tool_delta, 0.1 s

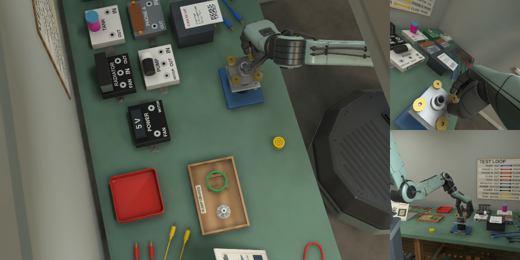R 174 1457 767, 0 100 -1, -31 0 95, 23, tips 19 35 149, 31 77 150, 8 76 150, -13 48 80. Base. Camera 1591, 1 94 35, 100 -1 0

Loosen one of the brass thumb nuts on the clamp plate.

R500500501500500500492t500505500i500495500m500497500r500500500 B500500500
